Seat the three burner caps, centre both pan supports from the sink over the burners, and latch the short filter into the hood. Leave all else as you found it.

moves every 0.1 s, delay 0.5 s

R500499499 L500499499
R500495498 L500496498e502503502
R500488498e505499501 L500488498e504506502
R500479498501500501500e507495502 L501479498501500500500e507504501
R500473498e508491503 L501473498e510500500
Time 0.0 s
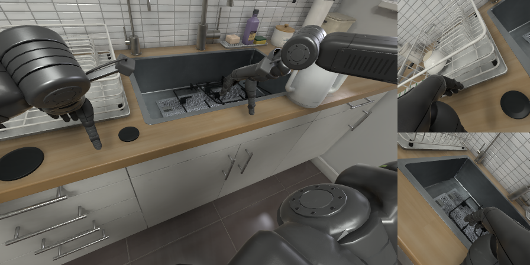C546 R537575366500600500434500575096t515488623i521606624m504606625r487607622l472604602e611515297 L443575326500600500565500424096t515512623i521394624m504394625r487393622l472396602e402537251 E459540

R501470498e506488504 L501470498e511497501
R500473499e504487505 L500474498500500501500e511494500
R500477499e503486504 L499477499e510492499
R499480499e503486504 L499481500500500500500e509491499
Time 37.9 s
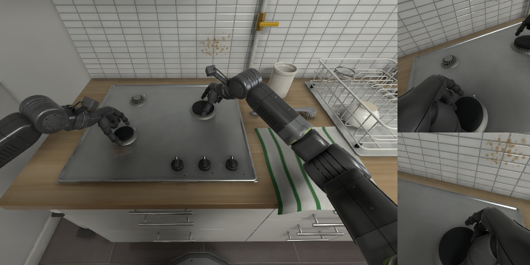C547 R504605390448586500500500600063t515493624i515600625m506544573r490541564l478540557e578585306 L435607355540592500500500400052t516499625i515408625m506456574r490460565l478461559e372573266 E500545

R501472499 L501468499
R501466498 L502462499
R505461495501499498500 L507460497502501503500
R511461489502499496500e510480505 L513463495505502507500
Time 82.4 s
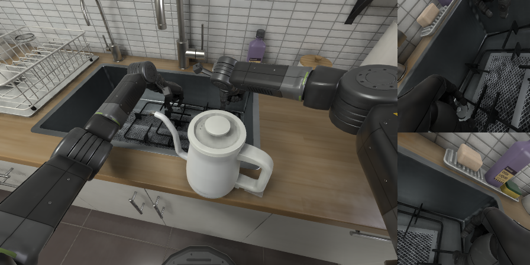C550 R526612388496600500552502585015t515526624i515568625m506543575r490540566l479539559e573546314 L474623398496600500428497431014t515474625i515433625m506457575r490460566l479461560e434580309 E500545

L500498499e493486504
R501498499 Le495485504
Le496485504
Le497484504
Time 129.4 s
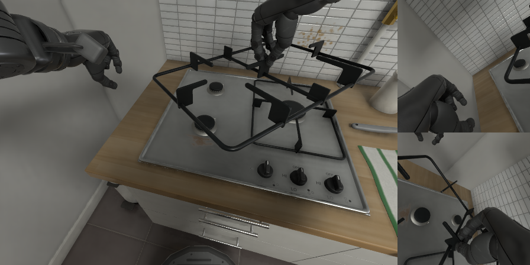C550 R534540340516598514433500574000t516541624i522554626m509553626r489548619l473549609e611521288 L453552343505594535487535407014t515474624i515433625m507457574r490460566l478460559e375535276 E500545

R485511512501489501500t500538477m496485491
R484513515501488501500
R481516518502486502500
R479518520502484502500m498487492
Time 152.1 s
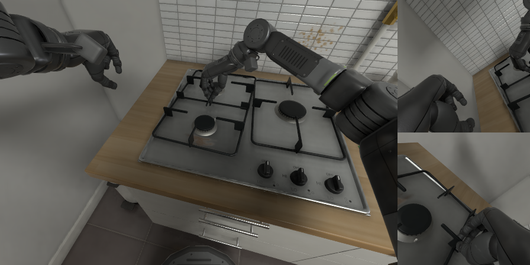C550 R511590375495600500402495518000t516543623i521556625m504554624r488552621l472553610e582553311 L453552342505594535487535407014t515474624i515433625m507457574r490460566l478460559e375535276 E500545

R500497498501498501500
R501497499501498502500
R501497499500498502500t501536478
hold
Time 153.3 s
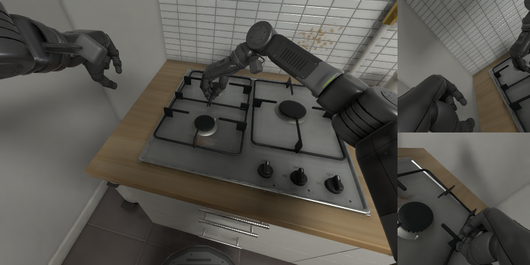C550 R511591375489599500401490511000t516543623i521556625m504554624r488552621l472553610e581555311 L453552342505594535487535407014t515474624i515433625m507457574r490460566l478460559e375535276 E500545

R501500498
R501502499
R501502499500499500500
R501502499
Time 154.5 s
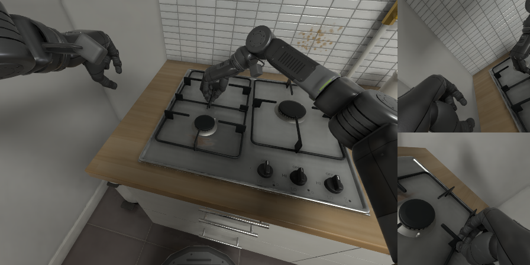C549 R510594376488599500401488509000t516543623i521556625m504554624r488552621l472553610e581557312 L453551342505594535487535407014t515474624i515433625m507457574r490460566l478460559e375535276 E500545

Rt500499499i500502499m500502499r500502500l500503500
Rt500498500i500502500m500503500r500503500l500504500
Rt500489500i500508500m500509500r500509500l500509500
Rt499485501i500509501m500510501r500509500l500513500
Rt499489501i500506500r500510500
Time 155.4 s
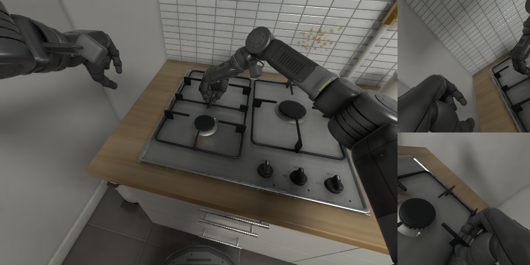C550 R510594376488599500401488509012t516535624i521563625m504561624r488559621l472560610e580557312 L453552343505594535487535407014t515474624i515433625m507457574r490460566l478460559e375535276 E500545

R501488499
R501480499
R500476498e499485502
R500471498
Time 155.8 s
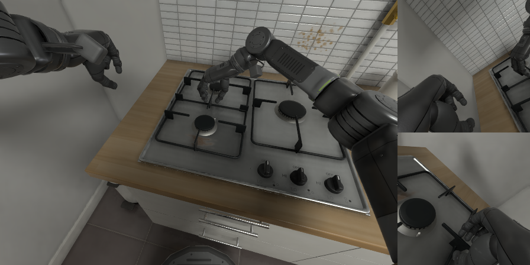C550 R510594376488599500401488509025t515527624i521567625m504567625r488568621l473569610e581557312 L453552343505594535487535407014t515474624i515433625m507457574r490460566l478460559e375535276 E500545

R501464499
R501458499
R502455498500501500500
R507461494500505500500
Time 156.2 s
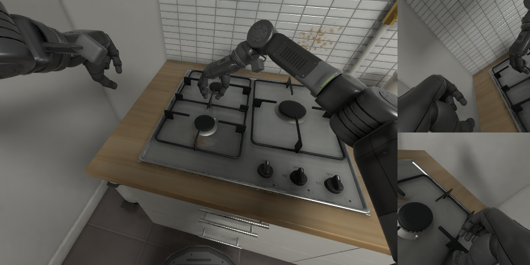C550 R511589376488599500401488509025t515527624i521567625m504567625r488568621l473569610e580555312 L453552342505594535487535407014t515474624i515433625m507457574r490460566l478460559e375535276 E500545

R513473488502512501500e529487490
R518485484503517502500
R520491482503519503500
R519492482502518503500
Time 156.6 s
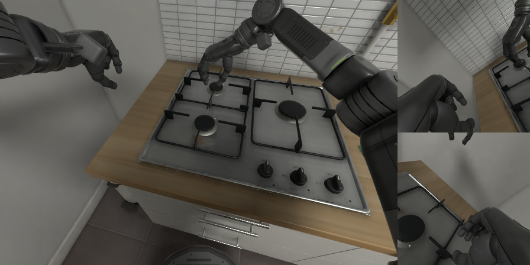C550 R511577376488599500401488509025t515527624i521567625m504567625r488568621l473569610e580548312 L453552342505594535487535407014t515474624i515433625m507457574r490460566l478460559e375535276 E500545

R518492483502518503500
R517491483503518503500
R518491482503519503500
R518492482502518503500
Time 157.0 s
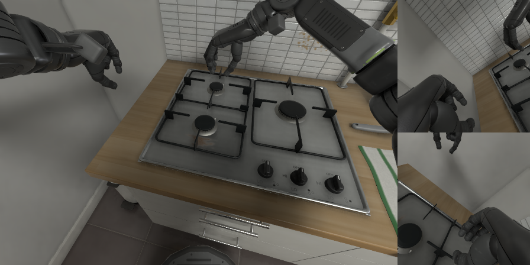C550 R515565372488599504404487524025t515527624i521567625m504567625r488568621l473569610e590542308 L453552342505594535487535407014t515474624i515433625m507457574r490460566l478460559e375535276 E500545

R518492482502518502500e524492477
R518492482502518502500e521491478
R518492482502519502500e518491479
R517492483503519503500
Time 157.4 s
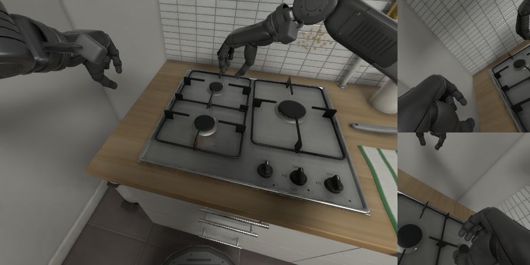C550 R523562365485598512416481550025t515527624i521567625m504567625r488568621l473569610e605541299 L453551343505594535487535407014t515474624i515433625m507457574r490460566l478460559e375535276 E500545

R517491483503518503500
R518492482502518502500
R517491482502519502500
R516491483503518503500
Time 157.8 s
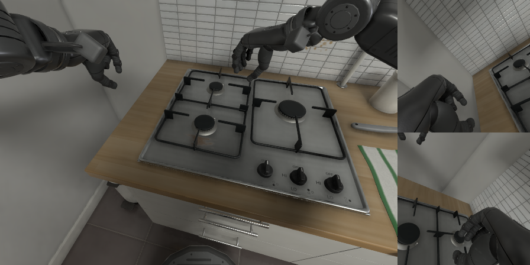C550 R530558358486597519432476570025t515527624i521567625m504567625r488568621l473569610e615538290 L453551343505594535487535407014t515474624i515433625m507457574r490460566l478460559e375535276 E500545

R516491484503518503500
R516493485502517502500
R513494486501514501500
R511495489501511501500
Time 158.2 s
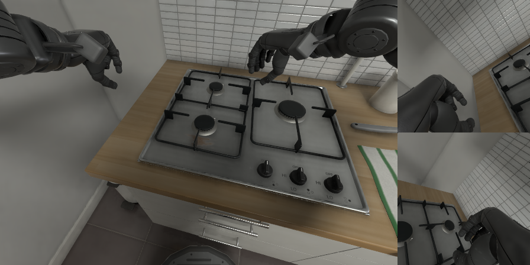C549 R538556352489596527453471584025t515527624i521567625m504567625r488568621l473569610e621537282 L453551343505594535487535407014t515474624i515433625m507457574r490460566l478460559e375535276 E500545

R508496492501509501500
R504497495501506501500
R502498497
hold
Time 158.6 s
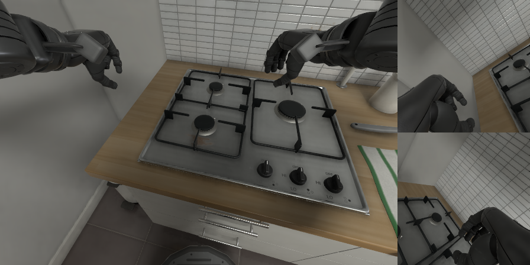C549 R544553346492594532474467591025t515527624i521567625m504567625r488568621l473569610e624536277 L453551343505594535487535407014t515474624i515433625m507457574r490460566l478460559e375535276 E500545

R500499499
hold
hold
hold
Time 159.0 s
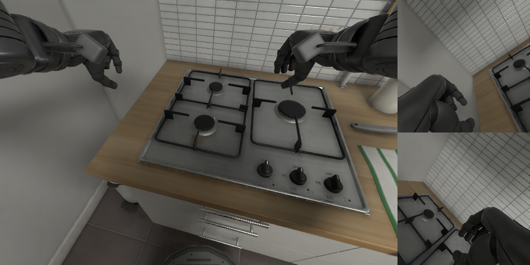C549 R547551343494593535488464593025t515527624i521567625m504567625r488568621l473569610e625535276 L453551343505594535487535407014t515474624i515433625m507457574r490460566l478460559e375535276 E500545

R499499499
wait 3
B499498500
B497492500
B494483499
R503500499500500500500 B491473499
R505500498e500497499 B487465498
B484457498
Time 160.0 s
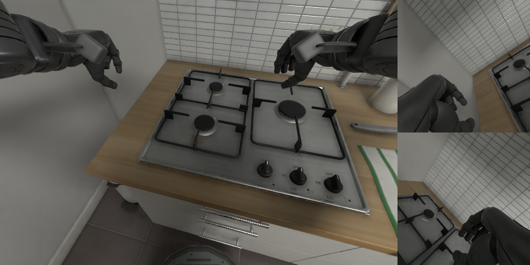C549 R547551343495594535488465593025t515527624i521567625m504567625r488568621l473569610e625535276 L453551343505594535487535407014t515474624i515433625m507457574r490460566l478460559e375535276 E500545

B481450498
B480444498
B478440498
B477436497
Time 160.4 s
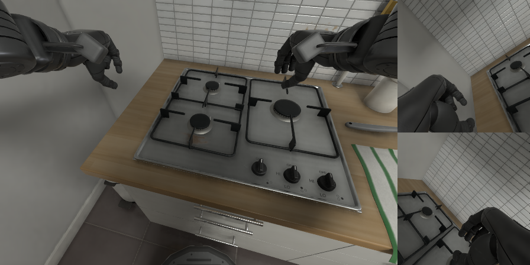C550 R548551343495594535487465593025t515527624i521567625m504567625r488568621l473569610e629535274 L453552343505594534487535407014t515474624i515433625m507457574r490460566l478460559e378535276 E500545

B476433497
B475432497
B475432498
B476434497
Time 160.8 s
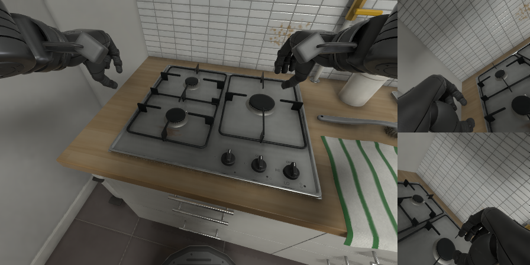C549 R547551343495594535488465593025t515527624i521567625m504567625r488568621l473569610e626534275 L453551343505594535487535407014t515474624i515433625m507457574r490460566l478460559e375535276 E500545

B477437497
B478441497
B480445498
B483452498
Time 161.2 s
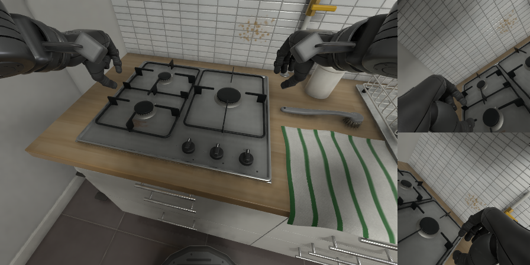C550 R547551343495594535488465593025t515527624i521567625m504567625r488568621l473569610e625534275 L453551343505594535487535407014t515474624i515433625m507457574r490460566l478460559e375535276 E500545

B485459499
B488468499
B491476499
B495485499
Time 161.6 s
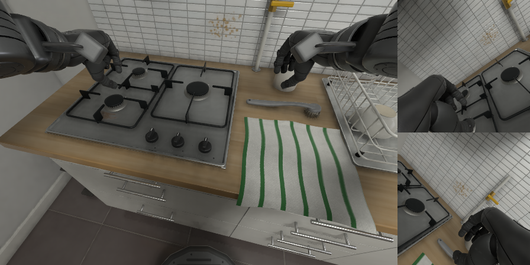C549 R547551343495594535488465593025t515527624i521567625m504567625r488568621l473569610e625534276 L453551343505594535487535407014t515474624i515433625m507457574r490460566l478460559e374535276 E500545

B498493500
B499494500
B499488499
B498479499
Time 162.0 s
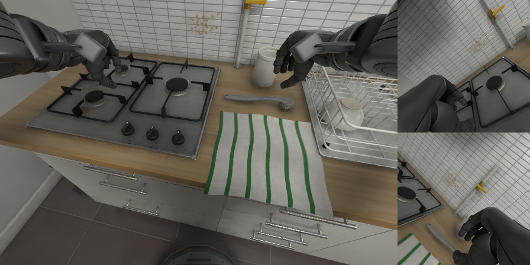C549 R547551343495594535488465593025t515527624i521567625m504567625r488568621l473569610e624534276 L452551343504594535487535407014t515474624i515433625m507457574r490460566l478460559e373535276 E500545

B497470498
B496461498
B495454497
B495448498
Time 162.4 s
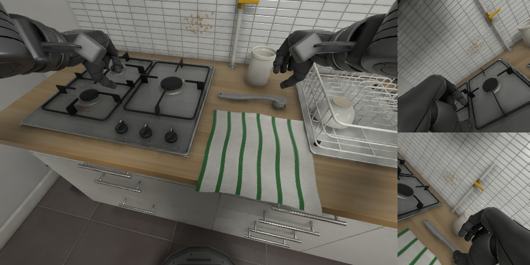C549 R547551343495594535487465593025t515527624i521567625m504567625r488568621l473569610e625534276 L452551343505594535487535407014t515474624i515433625m507457574r490460566l478460559e375535276 E500545

B494442497
B494438497
B493434496
B493431497
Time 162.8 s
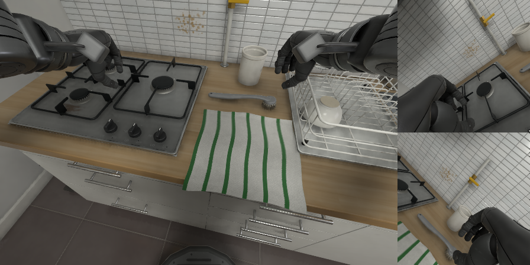C549 R548551343495594535488465593025t515527624i521567625m504567625r488568621l473569610e626534275 L453551343505594535487535407014t515474624i515433625m507457574r490460566l478460559e376535277 E500545

B493431496
B493431496
B493431496
B494433497
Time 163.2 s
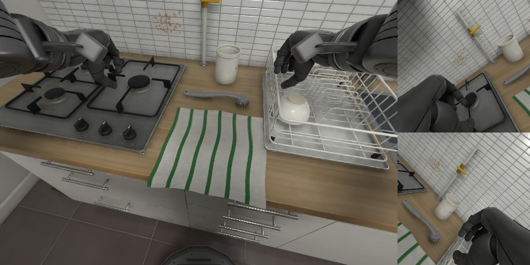C550 R547551343495594535487465593025t515527624i521567625m504567625r488568621l473569610e629534275 L453551343505594535487535407014t515474624i515433625m507457574r490460566l478460559e379535276 E500545

B494437497
B494443497
B494448497
B495454498
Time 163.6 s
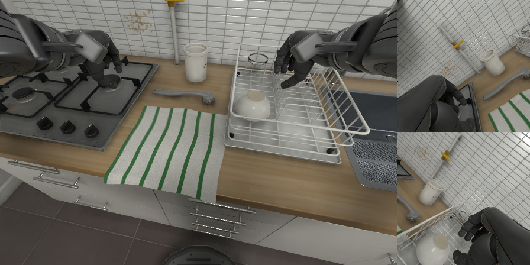C549 R547551343495594535488465593025t515527624i521567625m504567625r488568621l473569610e625534276 L453551343505594535487535407014t515474624i515433625m507457574r490460566l478460559e374535276 E500545

B496462498
B497469498
B498478499
B499487500
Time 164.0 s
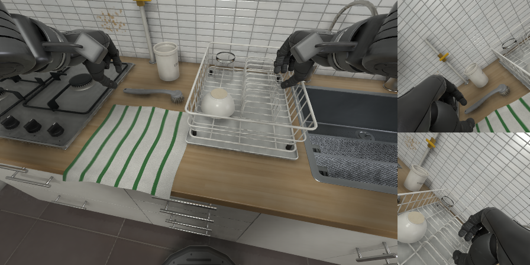C549 R547552343495594535488465593025t515527624i521567625m504567625r488568621l473569610e627534275 L452551343504594535487535407014t515474624i515433625m507457574r490460566l478460559e377535276 E500545

hold
hold
hold
hold
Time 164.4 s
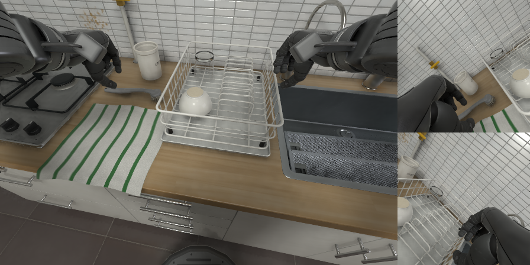C549 R547551343495594535488465593025t515527624i521567625m504567625r488568621l473569610e624534276 L452551343504594535487535407014t515474624i515433625m507457574r490460566l478460559e374535276 E500545

hold
hold
hold
hold
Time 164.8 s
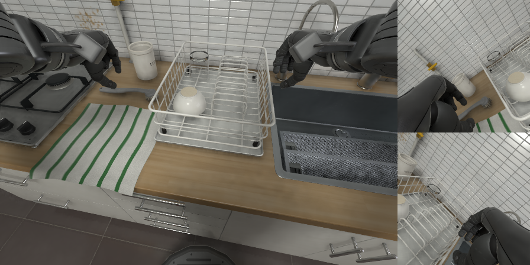C549 R547551343495594535487465593025t515527624i521567625m504567625r488568621l473569610e624534276 L452551343505594535487535407014t515474624i515433625m507457574r490460566l478460559e374535276 E500545

R507502500498501500500t500499500i500501500m500501500r500501500l500501500
R516506500497501500500t500494500i500506500m500506500r500505500l500506500
R526510501495502500500
R534513501493503500500i500504500
